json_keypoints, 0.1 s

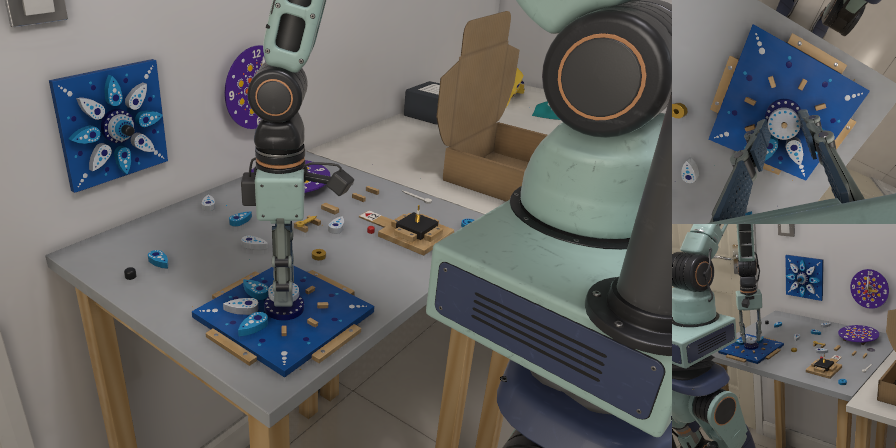R 393 86 60, 0 -1 -100, -72 70 0, 42. Camera -173 578 562, 60 -64 -48, -72 -70 2
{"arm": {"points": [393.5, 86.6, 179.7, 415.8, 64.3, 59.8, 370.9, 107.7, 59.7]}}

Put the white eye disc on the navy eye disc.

{"arm": {"points": [393.5, 86.6, 174.9, 413.2, 67.0, 55.0, 373.9, 105.1, 54.8]}}
